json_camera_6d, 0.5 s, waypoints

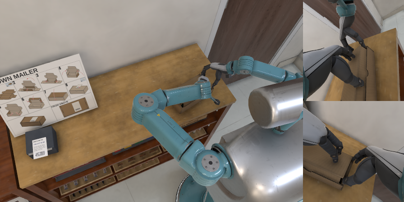R 300 -113 1333, -35 65 68, -53 -73 43, 66, tips 16 6 125, 21 87 125, 4 87 125. L 237 -52 1272, -13 39 91, -33 85 -42, 80, tips 10 0 124, 24 -95 126, 4 -97 125. Base. Camera 1964, 3 -50 -87
{"right": {"position": [0.300, -0.113, 1.333], "rotation": [-0.773, 0.214, -0.597, -0.532, -0.731, 0.427], "gripper": 0.066, "thumb": [0.016, 0.006, 0.125], "index": [0.021, 0.087, 0.125], "middle": [0.004, 0.087, 0.125]}, "left": {"position": [0.237, -0.052, 1.272], "rotation": [0.935, 0.353, -0.017, -0.328, 0.848, -0.416], "gripper": 0.080, "thumb": [0.010, 0.000, 0.124], "index": [0.024, -0.095, 0.126], "middle": [0.004, -0.097, 0.125]}, "base": [0.000, 0.000, 0.000]}

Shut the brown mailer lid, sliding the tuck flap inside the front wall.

{"right": {"position": [0.299, -0.106, 1.340], "rotation": [-0.776, 0.217, -0.592, -0.535, -0.725, 0.435], "gripper": 0.067, "thumb": [0.012, 0.005, 0.124], "index": [0.021, 0.088, 0.126], "middle": [0.004, 0.087, 0.126]}, "left": {"position": [0.239, -0.034, 1.269], "rotation": [0.935, 0.353, -0.039, -0.333, 0.831, -0.446], "gripper": 0.081, "thumb": [0.015, 0.003, 0.124], "index": [0.025, -0.090, 0.126], "middle": [0.004, -0.097, 0.125]}, "base": [0.000, 0.000, 0.000]}
